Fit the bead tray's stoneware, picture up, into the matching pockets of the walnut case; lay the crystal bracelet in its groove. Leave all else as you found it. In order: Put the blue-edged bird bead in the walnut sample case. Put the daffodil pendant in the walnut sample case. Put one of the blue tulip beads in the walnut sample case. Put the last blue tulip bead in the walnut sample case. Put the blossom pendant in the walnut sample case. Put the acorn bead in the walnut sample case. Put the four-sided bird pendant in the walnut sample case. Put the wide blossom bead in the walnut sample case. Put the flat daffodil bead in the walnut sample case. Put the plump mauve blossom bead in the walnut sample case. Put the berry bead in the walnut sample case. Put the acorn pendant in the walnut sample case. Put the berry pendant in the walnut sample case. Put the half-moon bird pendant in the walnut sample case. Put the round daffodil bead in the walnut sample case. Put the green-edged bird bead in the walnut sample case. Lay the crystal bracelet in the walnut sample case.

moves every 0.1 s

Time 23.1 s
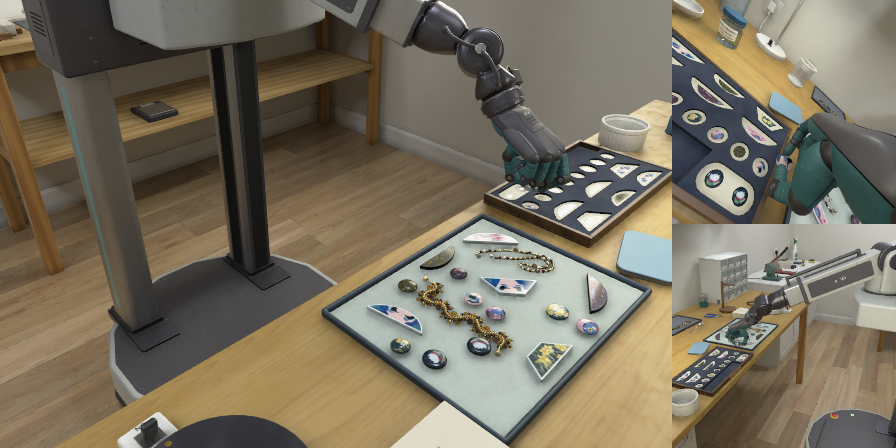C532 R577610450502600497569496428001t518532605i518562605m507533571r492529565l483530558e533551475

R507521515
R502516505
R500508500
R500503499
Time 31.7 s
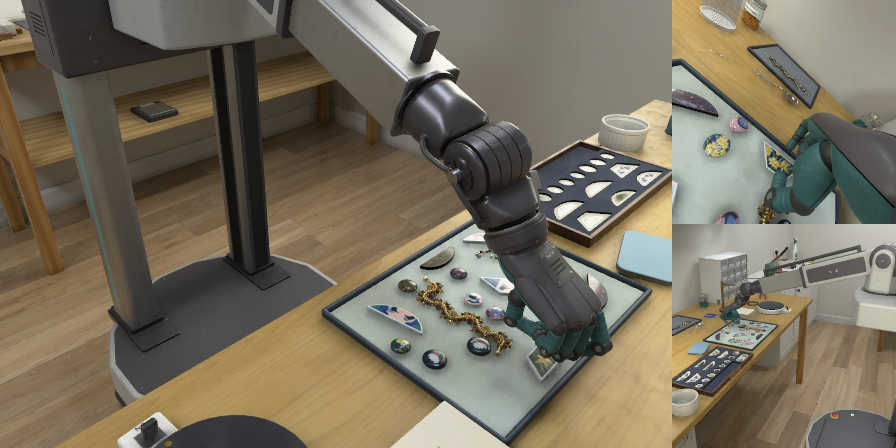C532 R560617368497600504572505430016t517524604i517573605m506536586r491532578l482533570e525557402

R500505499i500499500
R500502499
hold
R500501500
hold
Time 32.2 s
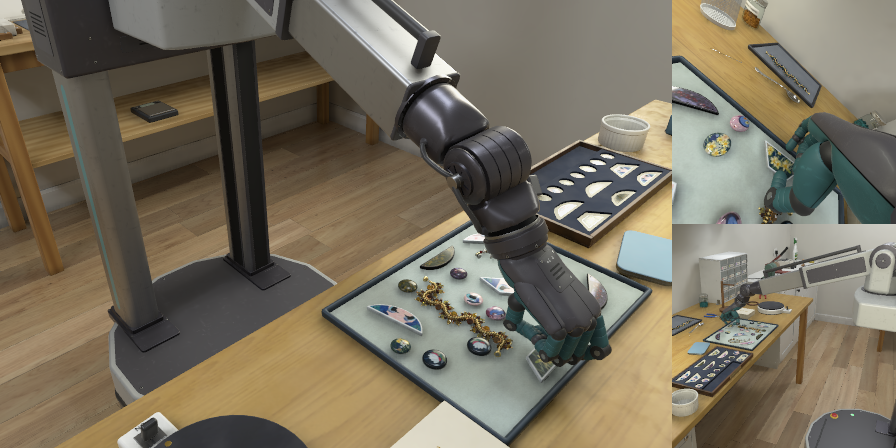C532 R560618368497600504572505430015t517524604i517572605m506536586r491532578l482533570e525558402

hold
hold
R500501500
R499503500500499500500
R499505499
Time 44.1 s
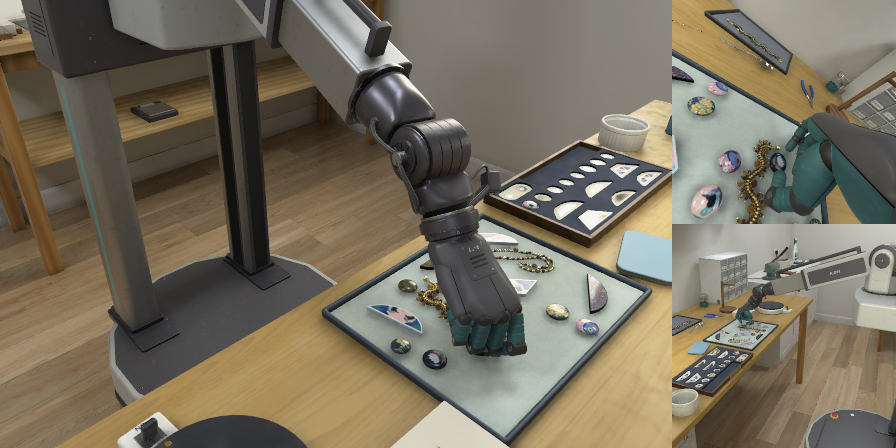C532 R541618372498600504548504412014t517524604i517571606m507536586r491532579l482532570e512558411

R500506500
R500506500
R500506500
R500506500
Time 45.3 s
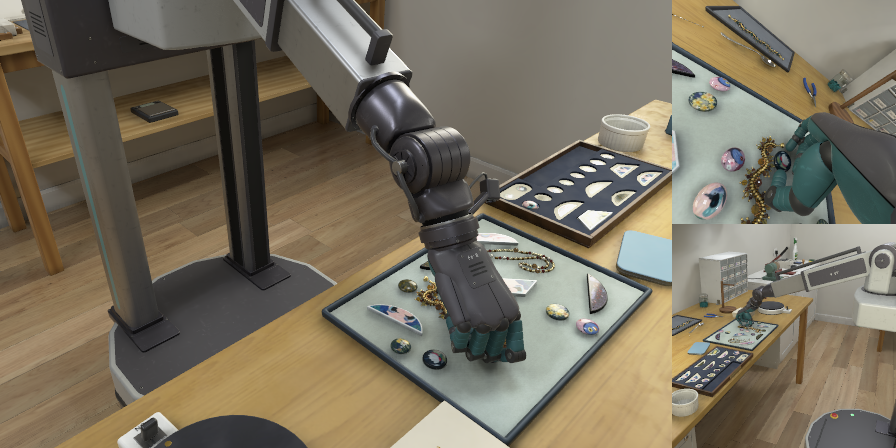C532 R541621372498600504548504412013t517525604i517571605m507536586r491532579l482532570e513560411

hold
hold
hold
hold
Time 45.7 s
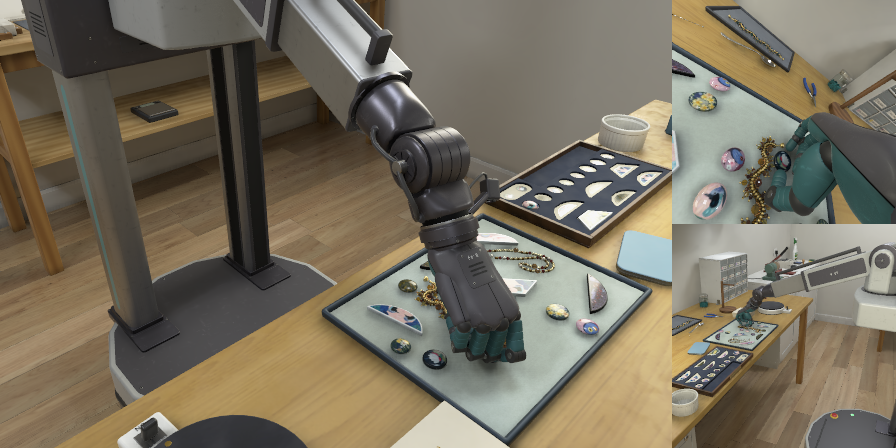C532 R541621372498600504548504412013t517525604i517571605m507536586r491532579l482532570e513560411

Rt500503500i500497500
Rt500505500i500495500
hold
Ri500495500
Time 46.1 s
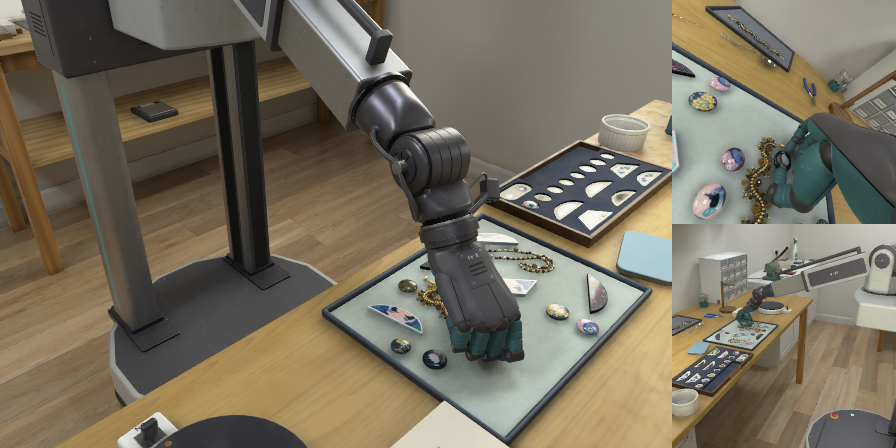C532 R541621372498600504548504412008t517528604i518567605m507536586r491532579l482532570e513560411

Rt500498500i500497500
Rt500500499i500498499m500500499r500499498
Rt501503498i501496498m500499496r500499496l501499497
Rt501506497i501495497m500498496l501499496
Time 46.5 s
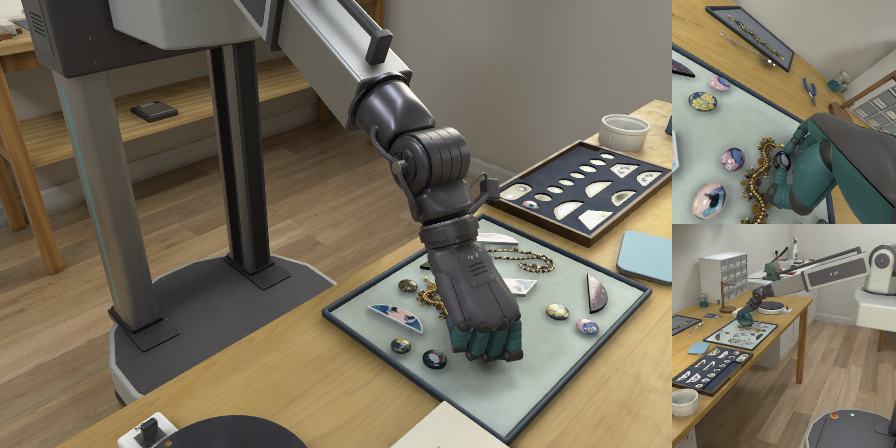C532 R541621372498600504548504412007t517528604i518565605m507536585r491531578l482532569e513560411

Rm500498496r501499496l502499496
Rt500507498i501494498m500498496r500499496l502500496
Rm500498496r500499496l501500496
Rm500499496r500499496l501499496
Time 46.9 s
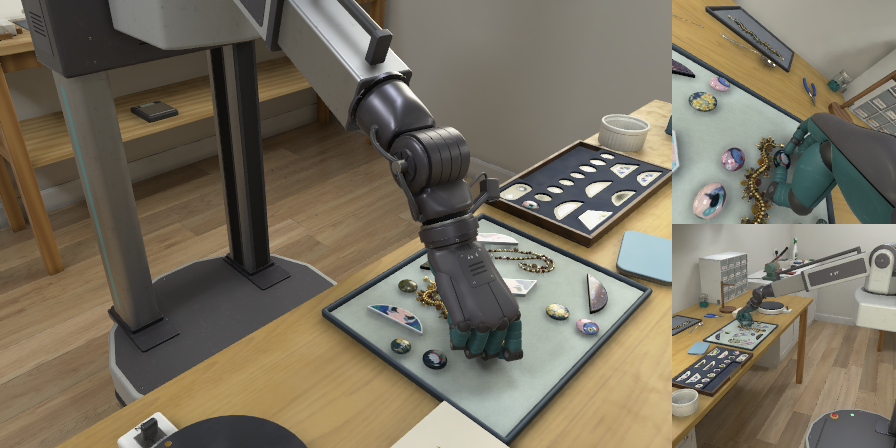C532 R541621372498600504548504412004t518529604i518564604m507533580r491530573l484531564e513560411

R500501499m500499496r500499496l500499496
Rm500499496r500499496l500499496
Rm500499496r500499496
Rm500499496r500499496l500500498
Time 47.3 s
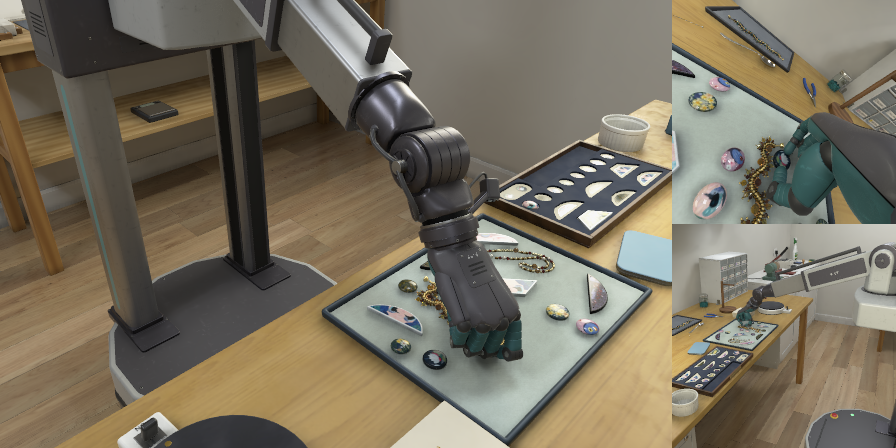C532 R541621372498600504548504412004t518529605i518564605m507532575r492529569l483530559e512560411

Rm500500496r500500496l500501499
R500494500
R500483500
R503474508m500501498r500500497l501500500
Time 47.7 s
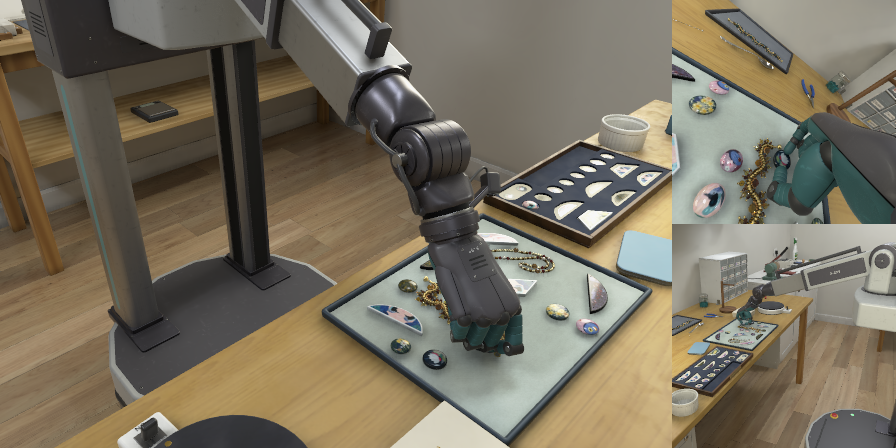C532 R541617372498600504548504412003t518530605i518565605m507532571r492529566l483531557e512557412

R508469522
R513475536
R517486546
R518496551500500499500
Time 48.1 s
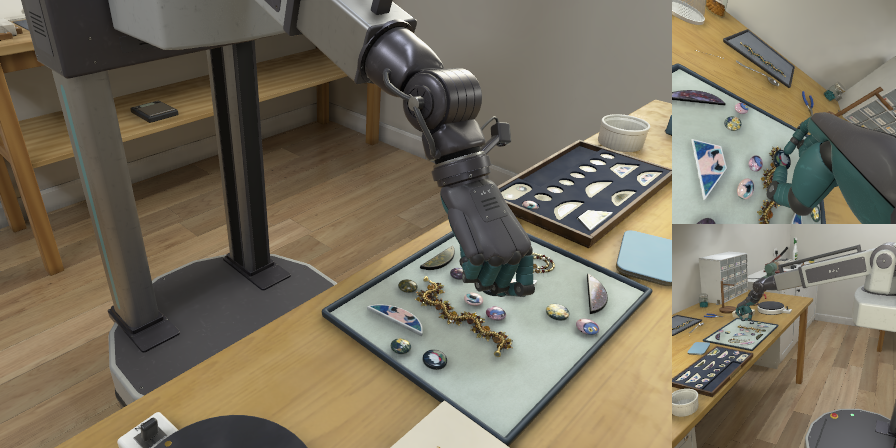C532 R546607386498600503548504412004t518530604i518565605m507533570r492528565l484531556e516548425

R518500552
R518500552500500500500
R519500551500500500500
R518501551
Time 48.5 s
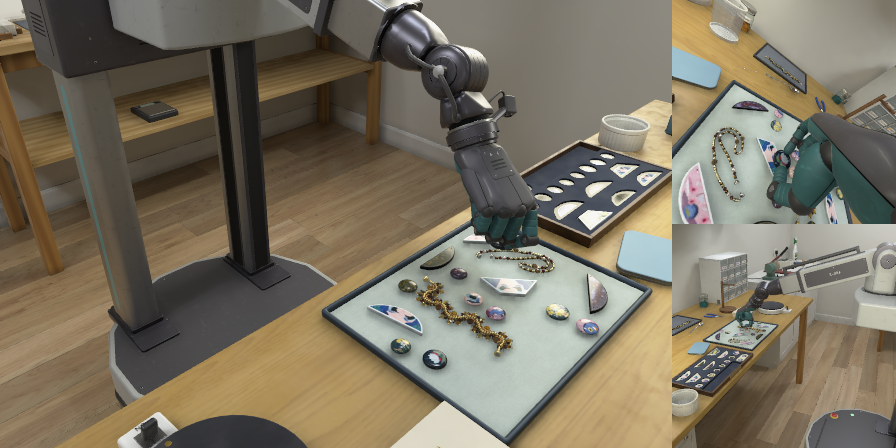C532 R554607409499600502548502412004t518530604i518565605m507533570r492528565l484531556e521547446

R518501552500500499500
R518500552
R518500551
R519500551
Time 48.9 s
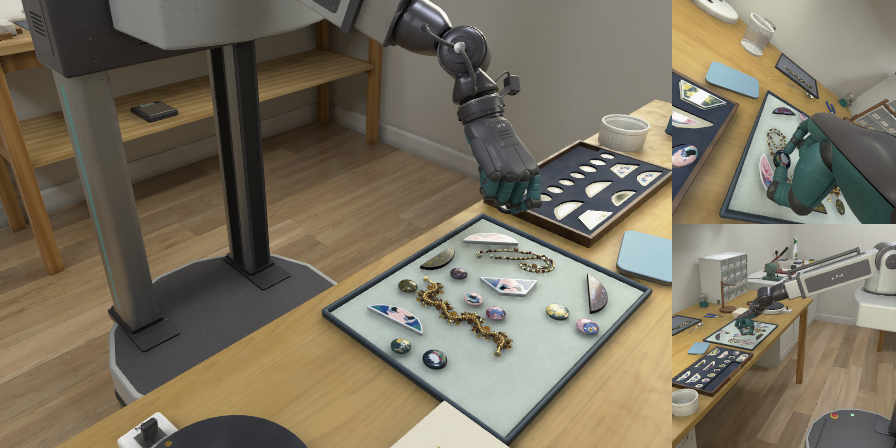C532 R562607431499600501547501412004t518530604i518565605m507533570r492528565l484531556e526547465

R519500551500500500500
R518503551
R517507550
R514514539
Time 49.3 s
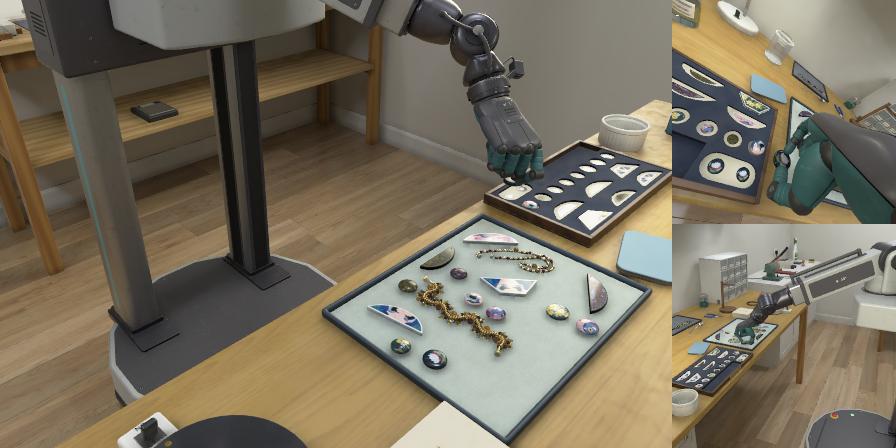C532 R569608454499600500547500412004t518530604i518565605m507533570r492528565l484531556e532548484

R509521524501500499500
R504520510
R501512502
R500505499
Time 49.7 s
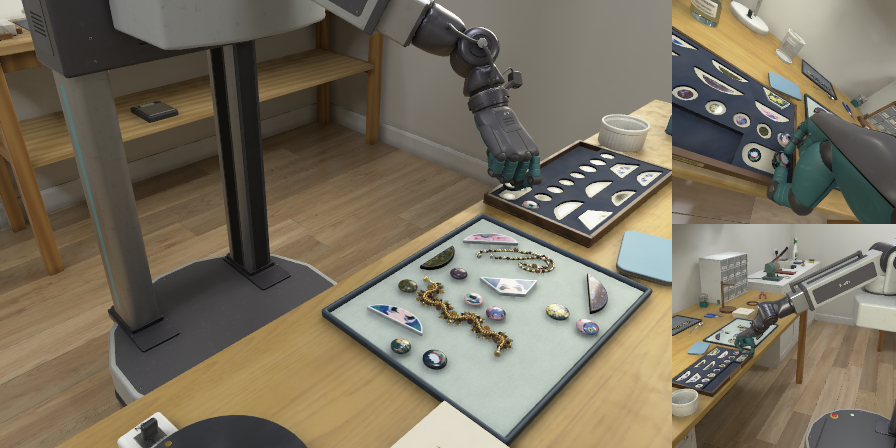C532 R572615461500600500547500412004t518530604i518565605m507533570r492528565l484531556e534554489

hold
hold
hold
R500501498
R499503497500499500500
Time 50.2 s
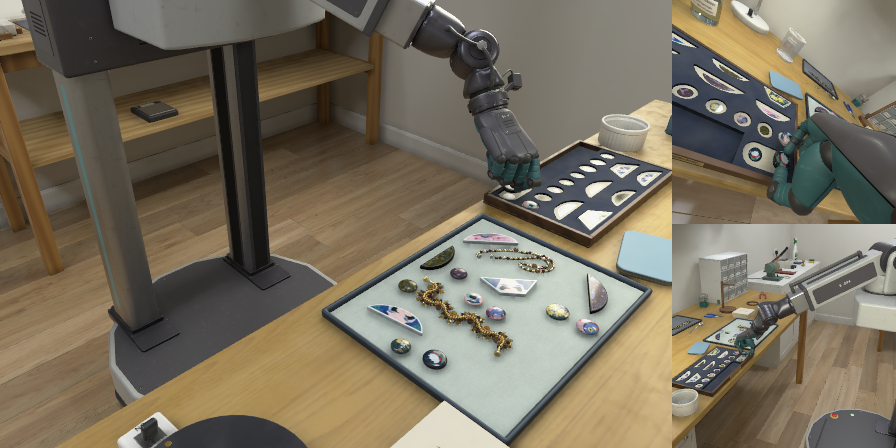C532 R572616460500600500547500412004t518530604i518565605m507533570r492528565l484531556e534555489

R499504496
R499505497
R500505499
R500505499
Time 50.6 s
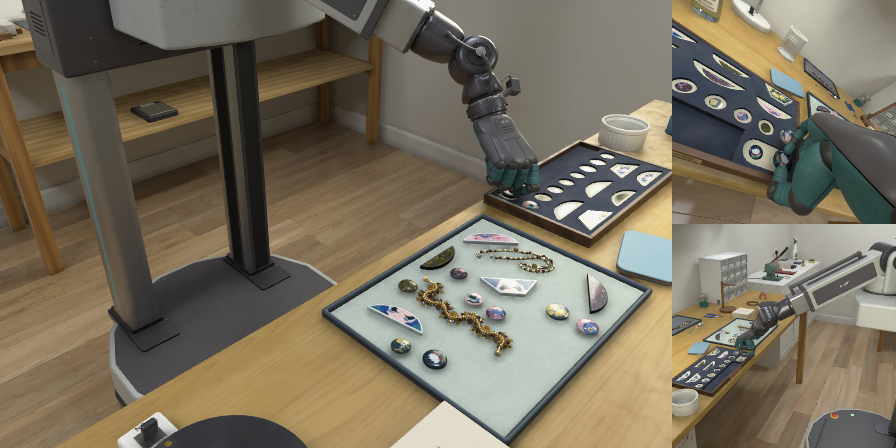C532 R572618460500600500548500412004t518530604i518565605m507533570r492528565l484531556e534556488

R500503499
R500500499
hold
hold
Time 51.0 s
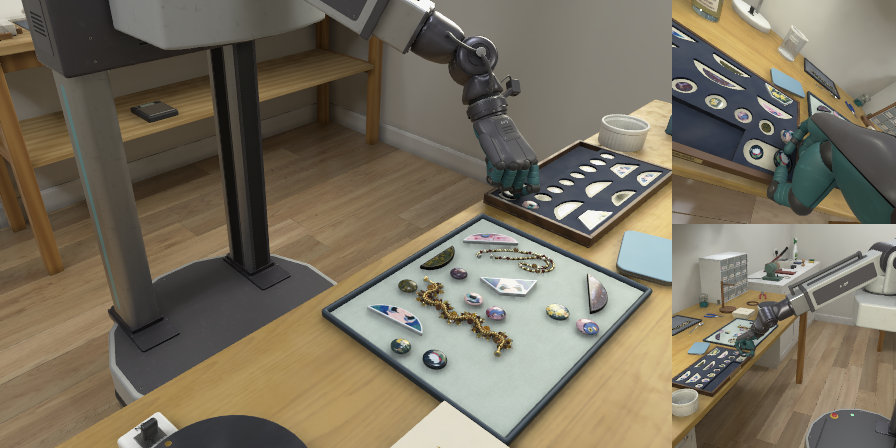C532 R572618460500600500548500412003t518530604i518565605m507533570r492528565l484531556e534557488

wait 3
Rt501504498i501495498
Rt500501499i500499499r500500499l500500501
Rt500499500i500501500r500499500l499500500
Rr499500500l501500500
Rt500498500i500501500r500500499l501500500
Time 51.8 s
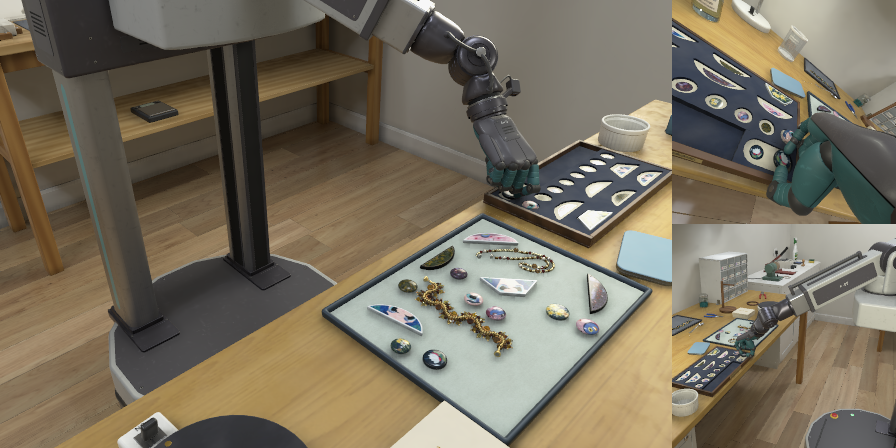C532 R572618460500600500548500412004t518530604i518565605m507533570r492528565l483531556e534557488

Rt500498500i500502500r500501500l501500500
Rt500497501i500503501
Ri499503501
Rt499497501i499504501
Rr500500499
Rt499496500
hold
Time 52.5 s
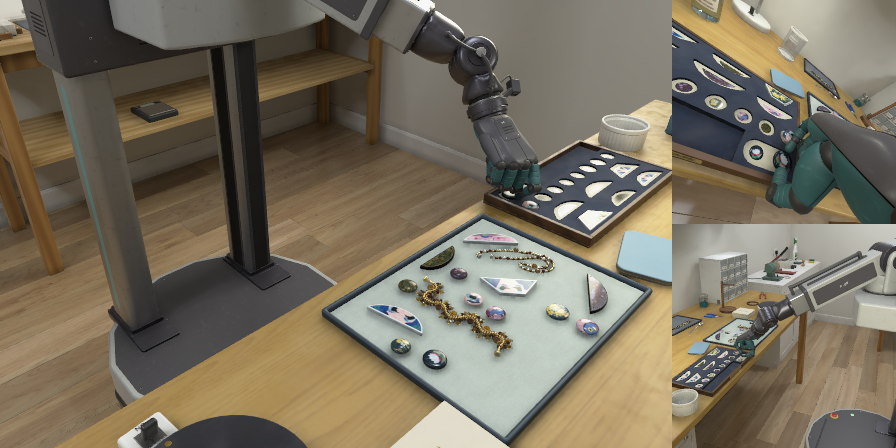C532 R572618460500600500548500412008t517528604i517568605m507533570r492529565l484531556e534557488

hold
R499489498t500495501i499505501m500500502r500500501l500500502
R498479495500502500500m500501508r500500505l499500506
R492475482500505500500t500499500i500501500m500501511r499502509l499501510
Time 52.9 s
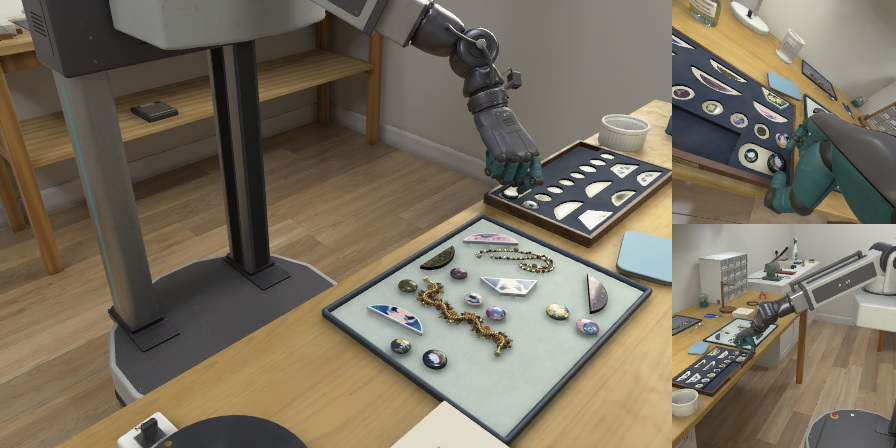C532 R571614459500600500547500412015t517523604i517572606m507533572r492529567l483531558e533553488

R485478469500508500500t500502499m499502511l499501507
R480485458500510500500i500498499m499503508r500502506l500500503
R478494452499511500500t500502500m499502506r500501503l500500505
R477499450499512500500m500501503r500501503l500501506
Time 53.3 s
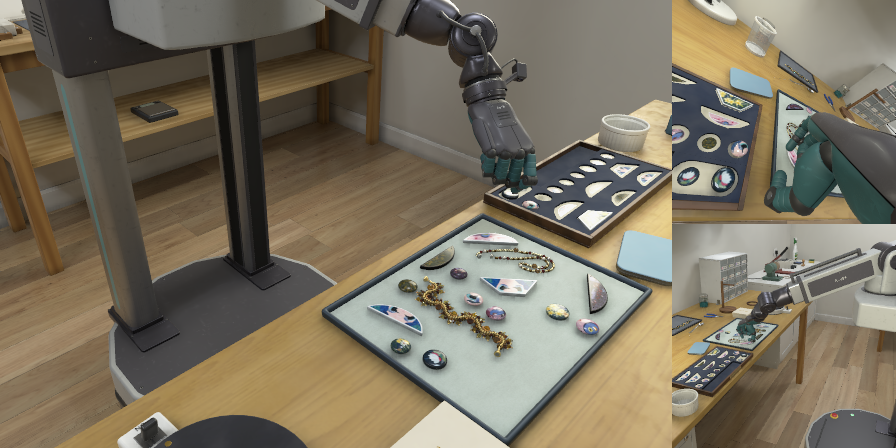C532 R564607443501600500535500406014t517524604i517571606m506535584r492531576l482531565e529547477

R477500450499512500500m500501502
R477500450499511500500m500501502
R476501450499511501500
R476501450499512501500
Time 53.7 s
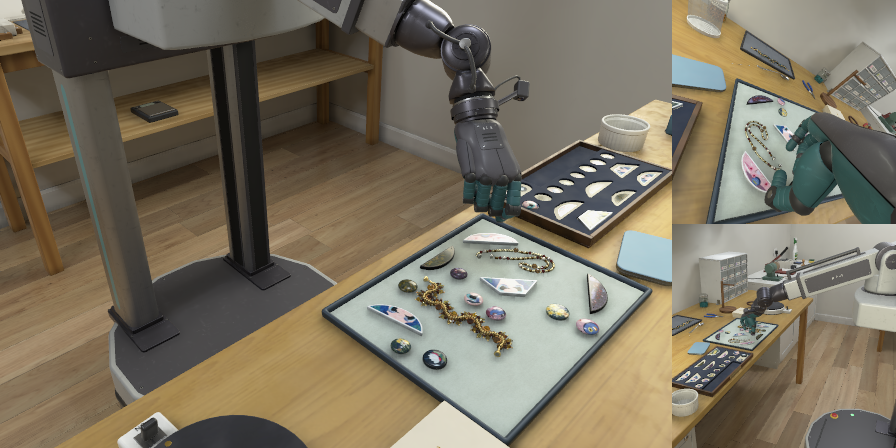C532 R554607422500600500519500402014t517525604i517571605m506536587r491532578l482532570e525548461

R477501450498512500500
R477500450498511500500
R477500450499511501500
R477500450499511501500
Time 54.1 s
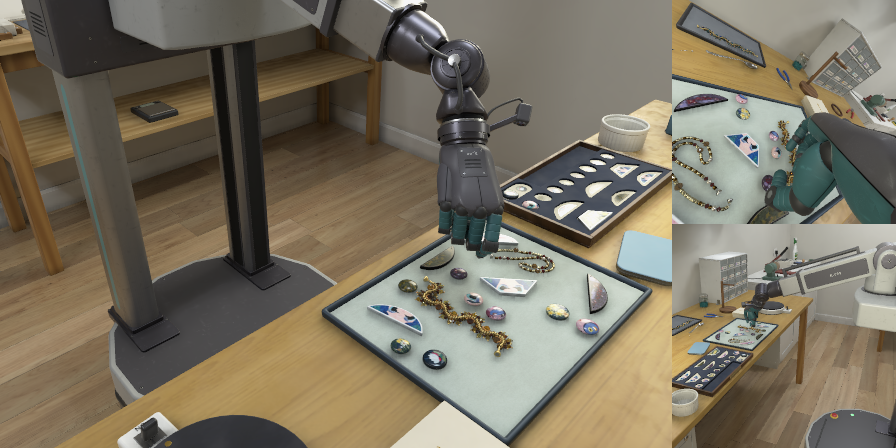C532 R544607401500600499502499400014t517525604i517571605m506536587r491532578l482532570e522548445

R477501450498511500500
R477501450498512500500
R477502450499512501500
R478507452499511501500
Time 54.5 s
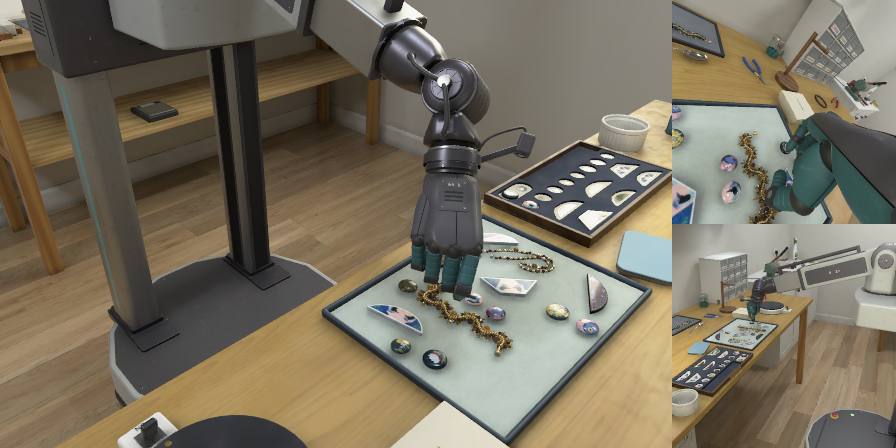C532 R534607380500600498485498401014t517525604i517571605m506536587r491532578l482532570e519549427

R480513456499510501500
R486521470499508500500
R493525484499506500500
R498519494
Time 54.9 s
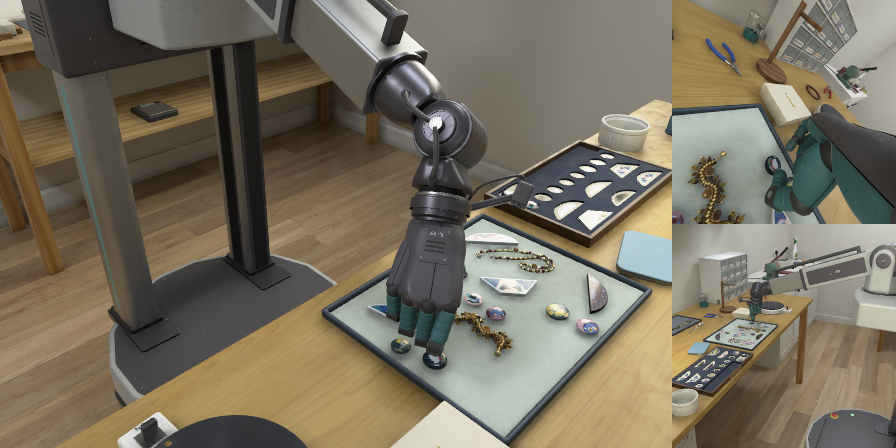C532 R528615367499600498473498404014t517525604i517571605m506536587r491532578l482532570e518557414

R500510498499501501500
R500504500499501500500
hold
hold
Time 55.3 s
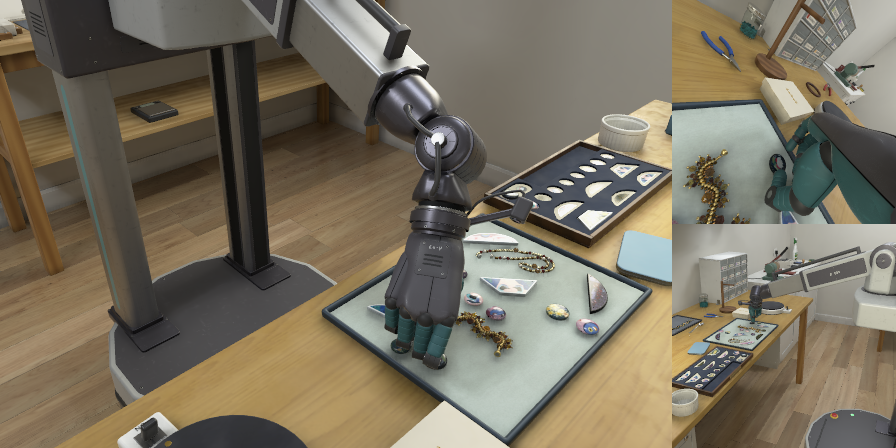C532 R527618367499600496472496404014t517525604i517571605m506536587r491532578l482532570e518559414

hold
R500501499
R500504499
R499506499
R499506499
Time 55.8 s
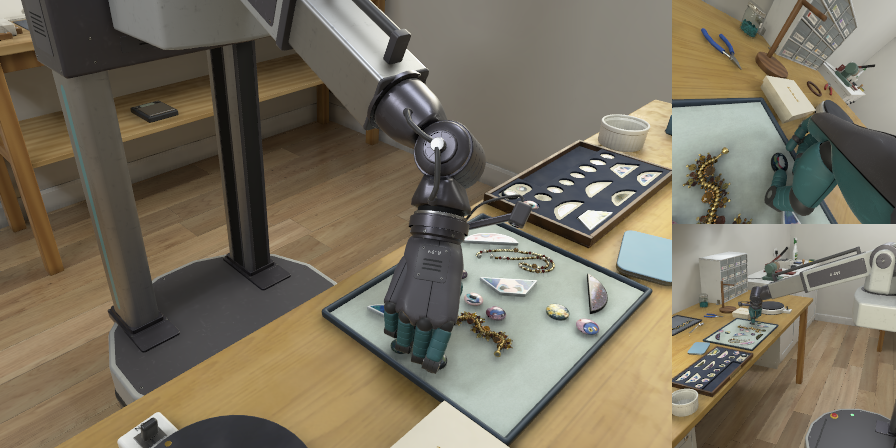C532 R527619367499600496472496404014t517525604i517571605m506536587r491532578l482532570e518560414

R500505499
R500505499
R500506500
R500505500
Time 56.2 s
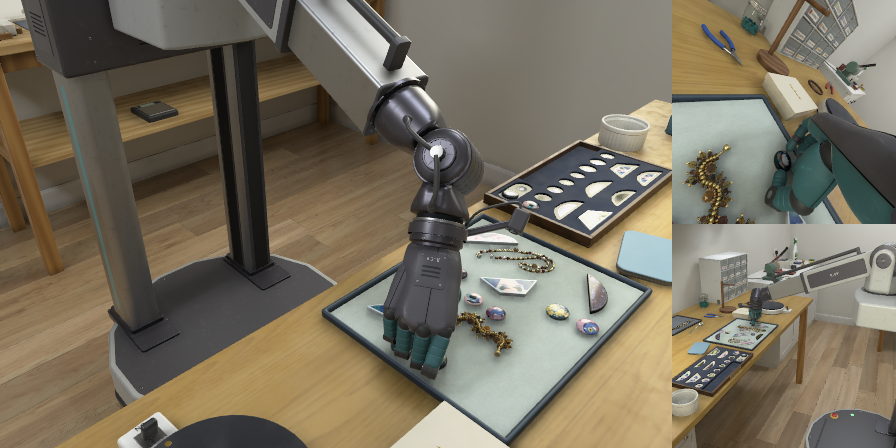C532 R527621367499600496472496404013t517525604i517571605m506536587r491532578l482532570e518562414

R500500499
R500500499i500499500
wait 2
Rt500499500
hold
Rt500501500i500499500
Rt501504500i501496500
Ri501495500
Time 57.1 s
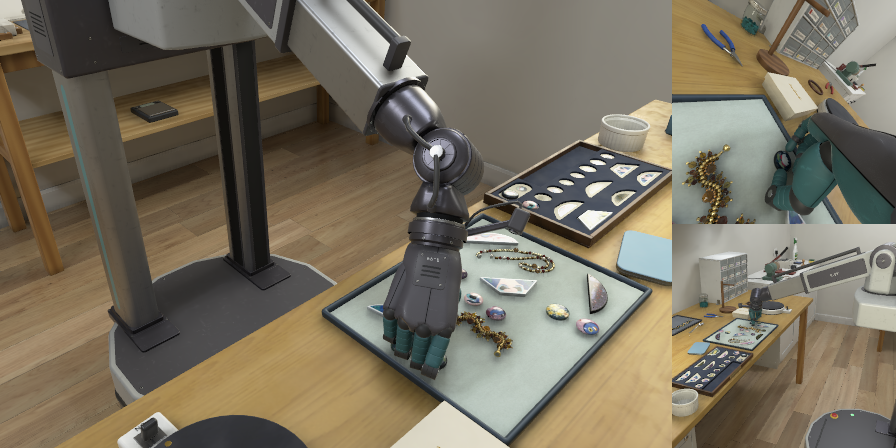C532 R527621367499600496472496404011t517527604i518569605m506536587r491532578l482532570e518562414

Rt500504500
Ri500495499
Rt500498500i500499500
Rt500501499i500497499m500499498r500499498l501500500
Rt500502499i500497499m500498496r500499496l501499497
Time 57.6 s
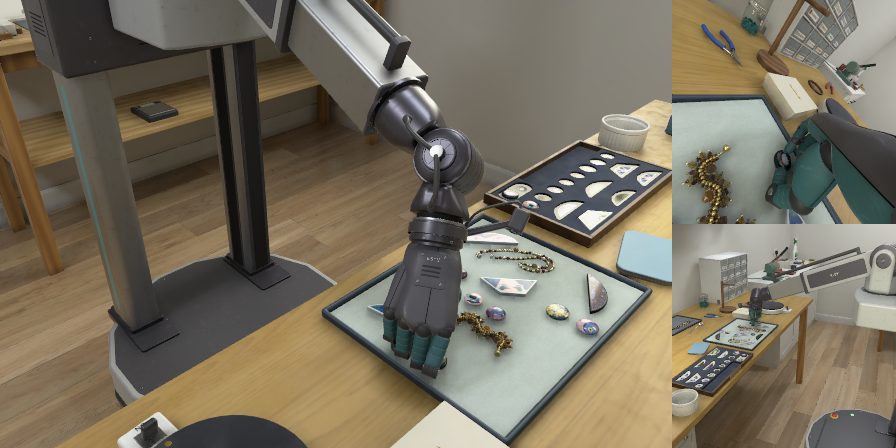C532 R527621367499600496472496404008t517528604i518566605m506536586r491531578l482532569e518562414

Rt500504499i500495498l501499496
Ri501495498m500498496r500499496
Rt500504499m500499496r500499496l501500497
Rm500499496r500499496l501500497
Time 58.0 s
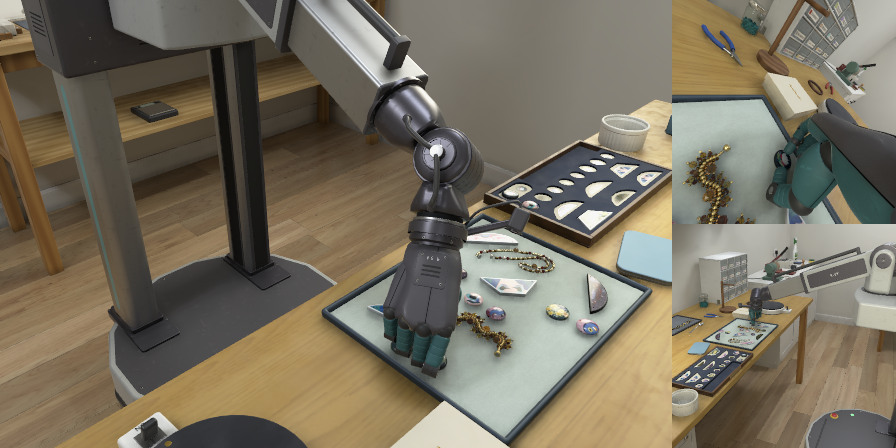C532 R527621367499600496472496404005t517529604i518564604m506534581r492530573l483531565e518562414

Rm500499497r500499496
Rm500500497r500499496
hold
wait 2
R501490499
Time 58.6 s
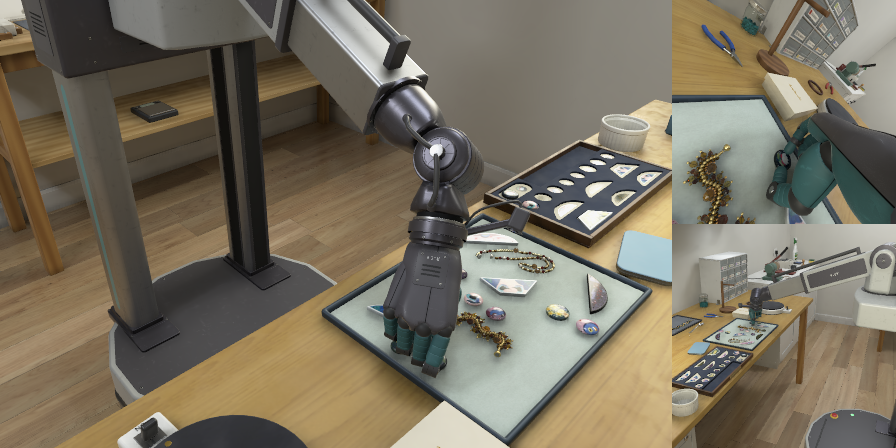C532 R527621367499600496472496404005t518529604i518565604m506534577r492529570l483531562e518562414

R502479501
R506471512501498500500
R512470524501497500500t501505497i501494498m500499498r500500497l501500499
R518478535500497500500t501506497i501493498m501499496r500500496l501500498
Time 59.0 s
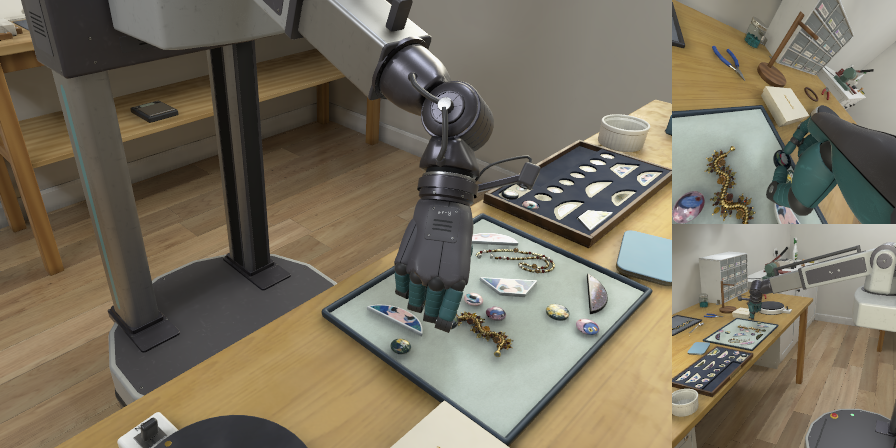C532 R531609374499600497475497403004t518530604i518565605m506533576r492529569l483531562e519552419

R522490543500497500500
R524497546501497500500t500506497i501492497m500499496r500500496l501500497
R525500547502497500500
R525500547501496500500m500500497r500500496
